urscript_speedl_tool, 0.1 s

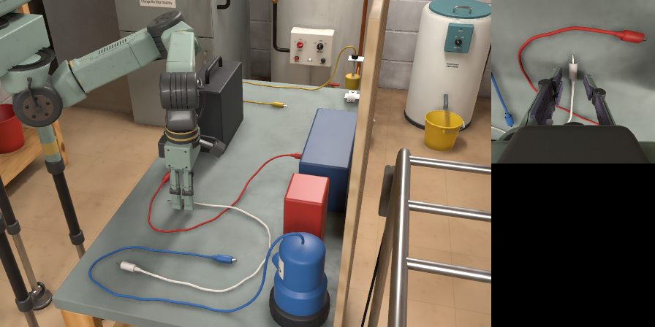R -141 667 866, -4 100 1, 16 0 99, 38. Base. Camera 694, -1 56 83, 100 2 0

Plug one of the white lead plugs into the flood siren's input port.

speedl(in_tool([-0.001, 0.000, 0.021, 0.00, 0.00, 0.00]), a=5)
rq_move(174)
set_base([0.000, 0.000, 0.00])
